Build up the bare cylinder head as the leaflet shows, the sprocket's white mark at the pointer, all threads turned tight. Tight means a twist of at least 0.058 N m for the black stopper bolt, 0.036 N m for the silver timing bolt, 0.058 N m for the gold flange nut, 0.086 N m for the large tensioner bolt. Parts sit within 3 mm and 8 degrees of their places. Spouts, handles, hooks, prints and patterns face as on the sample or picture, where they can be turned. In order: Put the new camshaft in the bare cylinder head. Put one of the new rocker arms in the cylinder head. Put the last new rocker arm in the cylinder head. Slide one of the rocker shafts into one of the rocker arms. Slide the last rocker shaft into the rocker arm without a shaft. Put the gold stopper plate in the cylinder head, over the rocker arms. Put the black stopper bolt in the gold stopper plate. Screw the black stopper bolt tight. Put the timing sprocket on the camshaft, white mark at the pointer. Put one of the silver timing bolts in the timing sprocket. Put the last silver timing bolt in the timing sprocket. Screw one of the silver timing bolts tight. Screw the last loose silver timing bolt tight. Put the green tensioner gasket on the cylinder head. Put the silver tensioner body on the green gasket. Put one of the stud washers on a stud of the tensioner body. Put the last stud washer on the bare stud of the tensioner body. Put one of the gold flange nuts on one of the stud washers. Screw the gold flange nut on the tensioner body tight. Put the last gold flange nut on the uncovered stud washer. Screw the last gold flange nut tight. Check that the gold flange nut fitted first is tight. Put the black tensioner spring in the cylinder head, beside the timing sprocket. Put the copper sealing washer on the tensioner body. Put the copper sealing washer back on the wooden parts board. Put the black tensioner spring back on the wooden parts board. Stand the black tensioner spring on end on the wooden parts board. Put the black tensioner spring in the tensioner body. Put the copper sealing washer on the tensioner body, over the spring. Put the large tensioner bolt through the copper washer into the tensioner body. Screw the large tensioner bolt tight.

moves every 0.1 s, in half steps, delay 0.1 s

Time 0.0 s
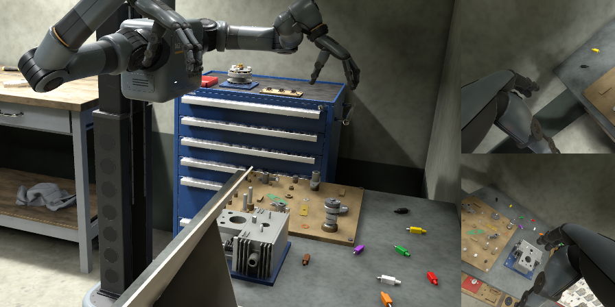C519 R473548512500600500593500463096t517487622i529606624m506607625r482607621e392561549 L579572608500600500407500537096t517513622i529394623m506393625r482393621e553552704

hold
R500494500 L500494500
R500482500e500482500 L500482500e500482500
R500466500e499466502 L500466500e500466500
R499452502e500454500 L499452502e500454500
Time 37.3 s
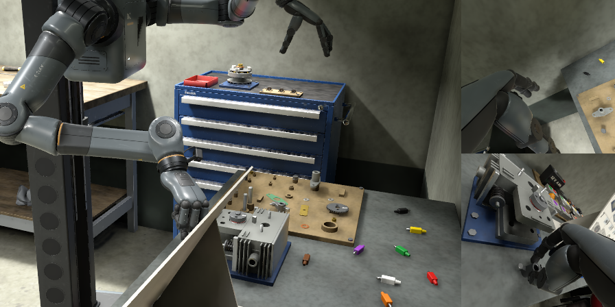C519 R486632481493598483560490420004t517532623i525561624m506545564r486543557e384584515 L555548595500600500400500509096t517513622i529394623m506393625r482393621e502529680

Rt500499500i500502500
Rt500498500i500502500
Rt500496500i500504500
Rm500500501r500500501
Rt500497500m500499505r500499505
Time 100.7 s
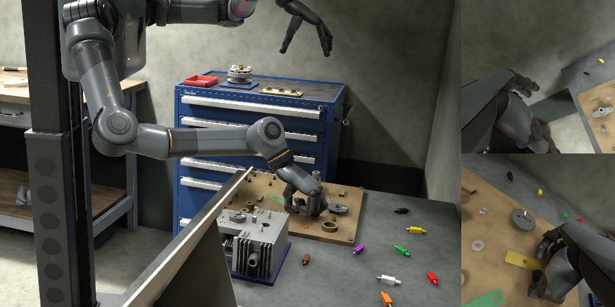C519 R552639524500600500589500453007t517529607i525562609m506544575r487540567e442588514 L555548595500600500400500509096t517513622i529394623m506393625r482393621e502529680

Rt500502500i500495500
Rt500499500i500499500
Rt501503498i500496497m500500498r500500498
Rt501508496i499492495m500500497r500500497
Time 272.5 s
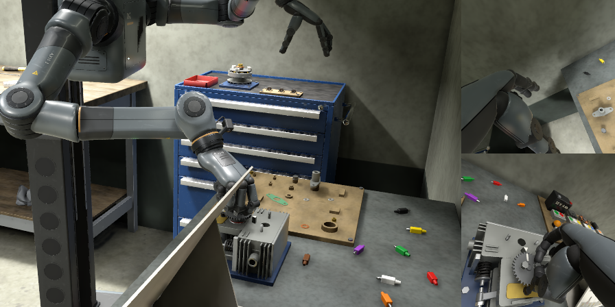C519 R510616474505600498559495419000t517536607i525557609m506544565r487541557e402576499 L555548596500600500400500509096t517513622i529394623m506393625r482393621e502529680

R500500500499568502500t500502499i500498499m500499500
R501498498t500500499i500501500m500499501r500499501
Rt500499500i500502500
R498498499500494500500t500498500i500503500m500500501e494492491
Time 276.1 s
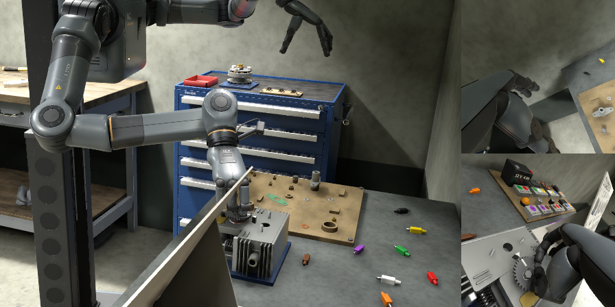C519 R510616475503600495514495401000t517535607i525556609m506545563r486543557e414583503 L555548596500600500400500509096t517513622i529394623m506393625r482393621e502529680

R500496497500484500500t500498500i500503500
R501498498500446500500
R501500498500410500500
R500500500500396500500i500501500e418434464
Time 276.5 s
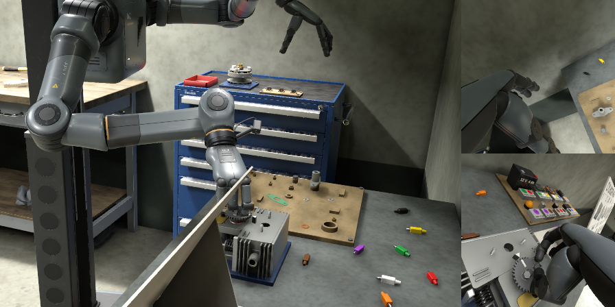C519 R510616474504600496530495405002t516533607i525559609m506545563r486543557e410581501 L555548596500600500400500509096t517513622i529394623m506393625r482393621e502529680

R500498500500394500500
R502498501501396498500
R504500501501398498500m500499505r500498504
R504498501501410498500t501500500m500500506r500498506
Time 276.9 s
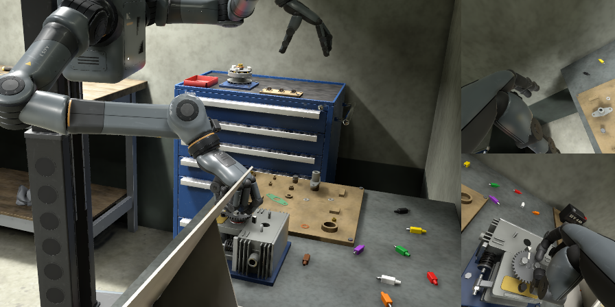C519 R510616474505600499588495452003t516533607i525560609m506545563r486543557e396565493 L555548595500600500400500509096t517513622i529394623m506393625r482393621e502529680

R503498500501420498500m500500506r500498507
R503496500501436498500m500500506r500499506
R503496500501464498500m500499505
hold
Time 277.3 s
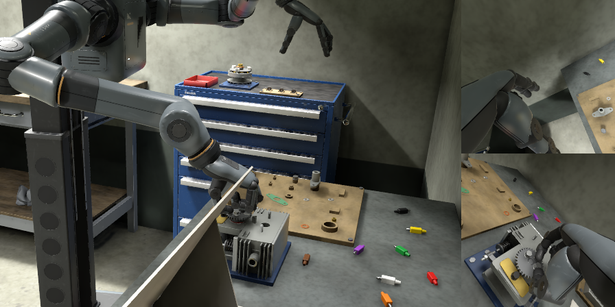C519 R511616474505600502599495510003t517533607i525560609m506544571r487540564e399548486 L555548595500600500400500509096t517513622i529394623m506393625r482393621e502529680

Rm500500502
hold
R497500500500488500500t500504500i500496500
R498504499499458502500t500505500i500495500
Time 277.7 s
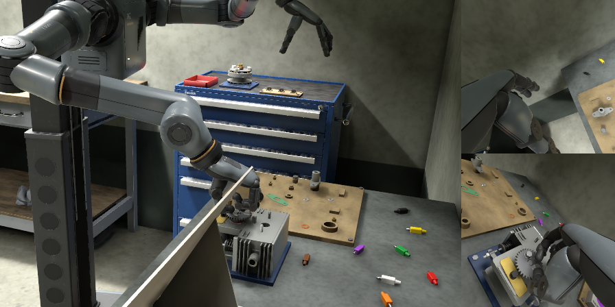C519 R511616474505600503599495515003t517533607i525560609m506544575r487540566e400548485 L555548596500600500400500509096t517513622i529394623m506393625r482393621e502529680

R501504498497438500500i500495500
R502502501500456500500t500499500i500499499
Rt501502499i500497498m500500499r500500499
R499504502t501505497i500495496m500500497r500500497
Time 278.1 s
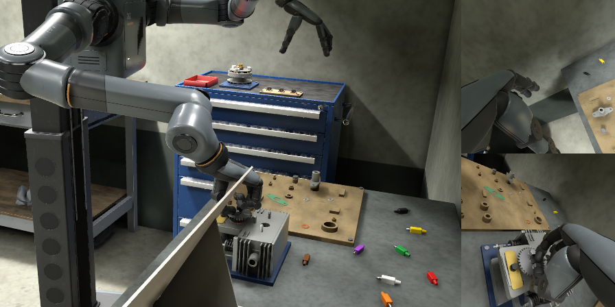C519 R511616475504600504589495545000t517535608i525557609m506544575r487540566e406551485 L555548596500600500400500509096t517513622i529394623m506393625r482393621e502529680

R497502500500506500500t501507497i500493497
R498504499500534500500m500500497r500500497
R498504499499562502500t501507497i499493496m500500497r500500497e460476501
R496504499500574500500m500500497r500500497e454500509
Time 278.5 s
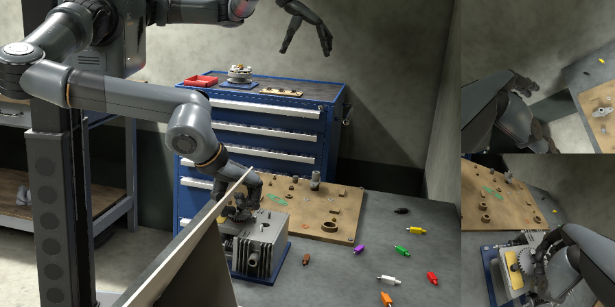C519 R511616475504600504593495537000t517535607i525557609m506544572r487540563e404550485 L555548596500600500400500509096t517513622i529394623m506393625r482393621e502529680

R497504500501576498500m500500497r500500497e460534518
R498504499501576498500
R498502499500582500500m500500497r500501498
R498502499500594500500
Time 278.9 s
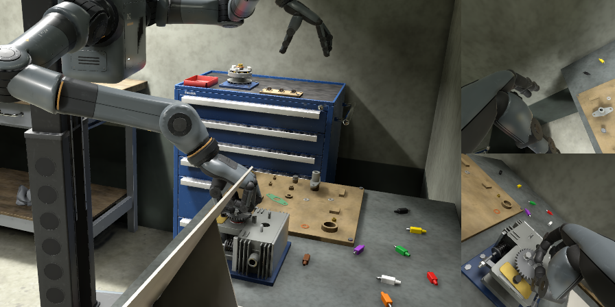C519 R510616474505600501598495483000t516536606i525557608m506544568r487540559e396555488 L555548596500600500400500509096t517513622i529394623m506393625r482393621e502529680

R498502499498606499500m500500497r500501498
R498502499498608499500
R498502499500608500500
R497502498500608500500m500501499r500502499
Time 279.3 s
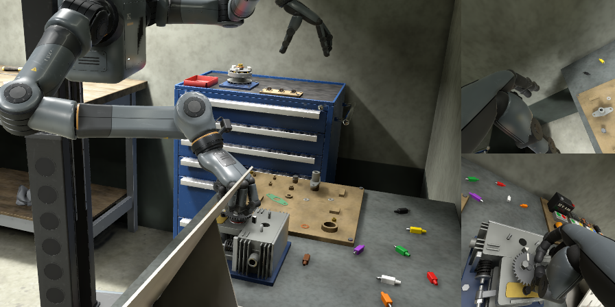C519 R510616474505600498562495422000t517536607i525557608m506544565r487541557e401574497 L555548596500600500400500509096t517513622i529394623m506393625r482393621e502529680

R498502499497584500500t501503499i500497499r500501500
R498500499497542500500t500501500i500501500m500500501r500499500
R498500499500512500500t500499500m500499501
R498498496t500498500i500502500
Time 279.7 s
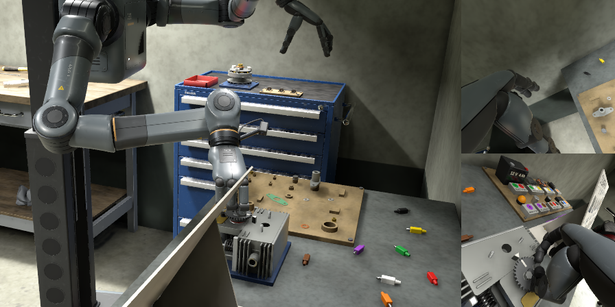C519 R509616475502600495510495401000t517535607i525556608m506545564r487542557e415583503 L555548596500600500400500509096t517513622i529394623m506393625r482393621e502529680

R500498497500476500500i500502500e476482485
R501500498500434500500i500502500
R503500500500404500500
R500498500500392500500
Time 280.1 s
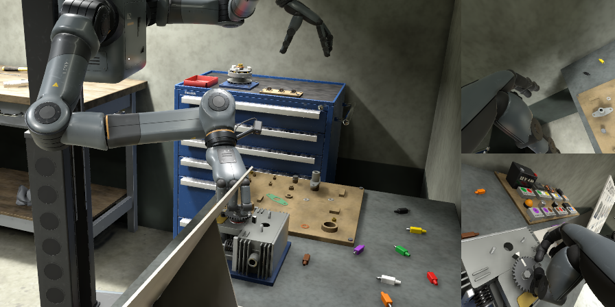C519 R510616474503600496530495405001t517533607i525559608m506544565r487541557e410580500 L555548595500600500400500509096t517513622i529394623m506393625r482393621e502529680

R500498500501390498500e432420462
R503498500501392498500i500501500m500500502r500500502
R504498501501398498500m500500504r500500504
R504498501501412498500m500500503
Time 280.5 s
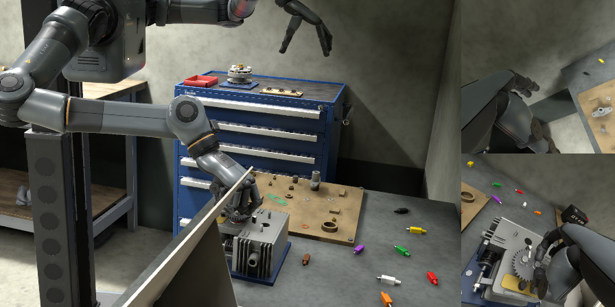C519 R510616474504600499589496454002t517533607i525560608m506544565r487541557e396564492 L555548595500600500400500509096t517513622i529394623m506393625r482393621e502529680

R503498500501422498500t501501501i500500501m500500508r500499508
R503498500501426498500t501504501i500496501e534454480
R503498500501424498500
R503498502501428498500t500504500i500500499
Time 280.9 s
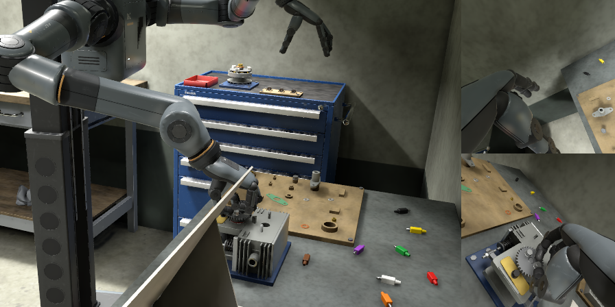C519 R510616474504600502599496514000t517534607i525559609m506543573r487540565e400547485 L555548596500600500400500509096t517513622i529394623m506393625r482393621e502529680

R503498502501454498500t500501499i500498498
R500500503t501504497i500495497m500500497r500500498
Rt501506496i499493496r500500497
R499500502t501504498i500496498m500500497r500500497
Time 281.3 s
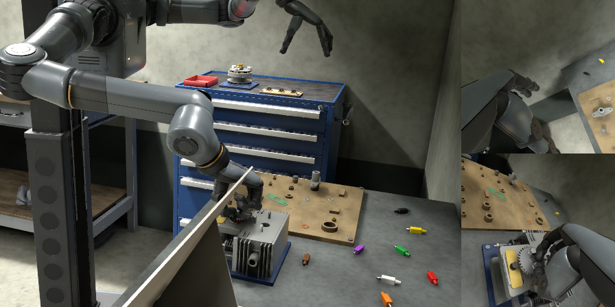C519 R511616475504600504589495546000t517536607i525558608m506544574r487540566e406551485 L555548595500600500400500509096t517513622i529394623m506393625r482393621e502529680

R500500500500502500500t501502499i500498499m500500497r500500497
R500500500500508500500m500500497r500500497
R498500499499532502500m500500497r500500497
R498502499499558502500i500497499m500500497e464470499
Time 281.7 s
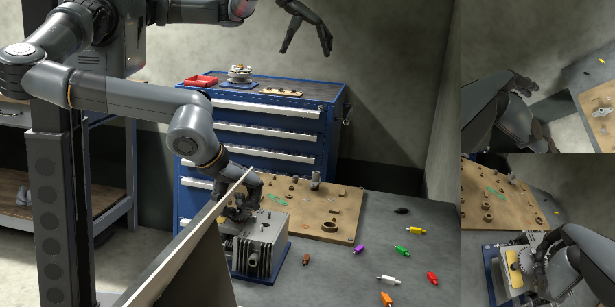C519 R511616475504600504590495544000t517536607i525557608m506544570r487540562e406551485 L555548595500600500400500509096t517513622i529394623m506393625r482393621e502529680

R497500500500572500500t501503499m500500497r500501498e455496508
R496500502501574498500t501504498i500496498m500500497r500501498e458530517
R499500502501574498500i500495498r500501498
R499502502498582499500t501505498i500494497m500501498r500501498
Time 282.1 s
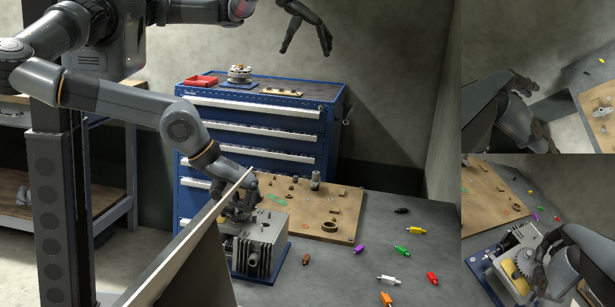C519 R510616474504600502600496497000t517536607i525557609m506544566r487541559e398550487 L555548596500600500400500509096t517513622i529394623m506393625r482393621e502529680

R499500502498594499500t501506498
R497500500498602499500t501507497i500493496r500501499
R498500499500606500500m500500499r500501499
R498500499499608502500
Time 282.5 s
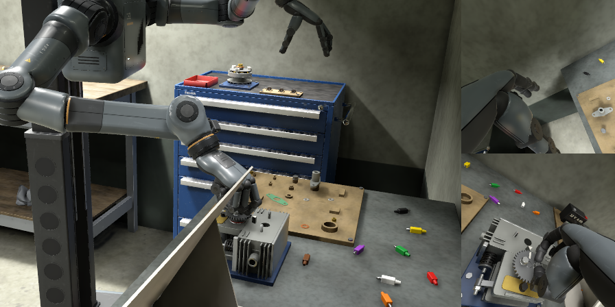C519 R510616474505600499577495436000t517536607i525557609m506545564r487542557e397568494 L555548595500600500400500509096t517513622i529394623m506393625r482393621e502529680

R498500499499608502500
R500500500499586502500t501504498i500496498e584544527
R500498500499544502500t500501500i500501500
R500498497t500499500
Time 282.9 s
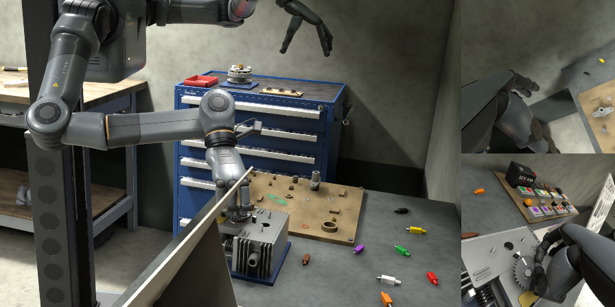C519 R509616475503600496515495401000t517536607i525557608m506545563r486542557e414582502 L555548596500600500400500509096t517513622i529394623m506393625r482393621e502529680

R500498497i500503500
R500498497500478500500t500498499i500503500
R501500498500436500500
R501500498499406502500t501499500
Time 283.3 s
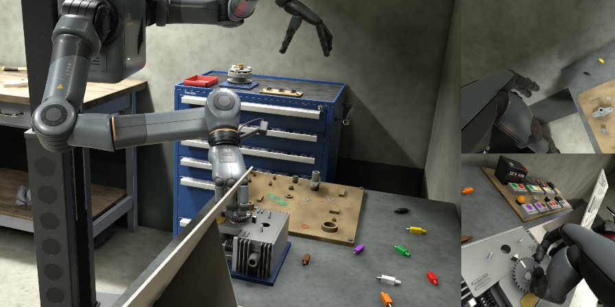C519 R509616474503600495515495401002t517534607i525559608m506545563r486543557e414581501 L555548596500600500400500509096t517513622i529394623m506393625r482393621e502529680

R500500500500394500500e417432466
R500500500500392500500
R502498501500392500500
R503498502501400498500m500499505r500499504
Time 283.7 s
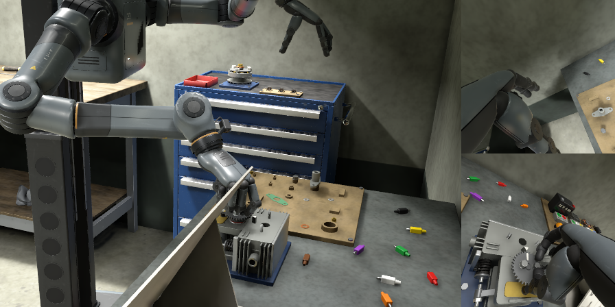C519 R510616474504600498577495436003t518533607i525560608m506545563r486543557e398568494 L555548595500600500400500509096t517513622i529394623m506393625r482393621e502529680

R504498501501410498500m500498507r500498506
R501498498501422498500m500499507r500498507
R501496498501442498500m500500506r500499505
R503496500501472498500m500501504r500500504
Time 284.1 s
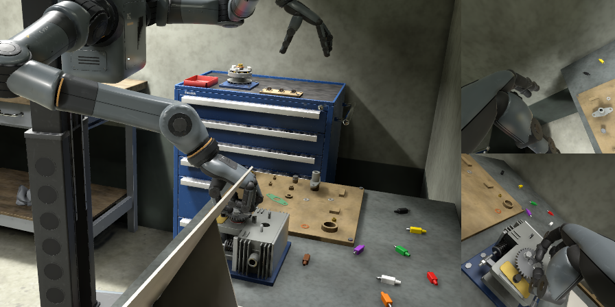C519 R510616474504600501600496498002t518533607i525560608m506543570r487540562e398548486 L555548595500600500400500509096t517513622i529394623m506393625r482393621e502529680

Rm500501503
hold
hold
R500502497499470502500t500505500i500496500
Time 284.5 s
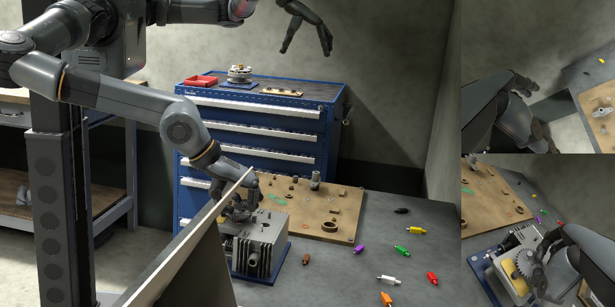C519 R511616475505600503599495510003t518533607i525560608m506544574r487540566e400545485 L555548596500600500400500509096t517513622i529394623m506393625r482393621e502529680

R500504497499440502500
R504500501500438500500i500501500
R503502502501464498500t500499499i500499499
Rt500502498i500496498m500500499r500500499
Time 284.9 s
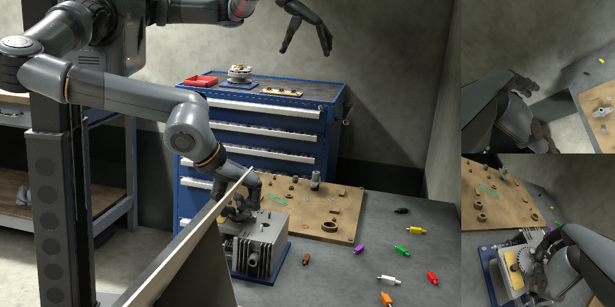C519 R511616474504600503591495541000t518536608i525558609m506544574r487540566e405548485 L555548596500600500400500509096t517513622i529394623m506393625r482393621e502529680

Rt501505497i500494497m500500497r500500497
R499500502500510503500t501504499i500496499
R498502499500538503500i500497499m500500497r500500497
R497502498500564500500m500500497r500500497e460474501
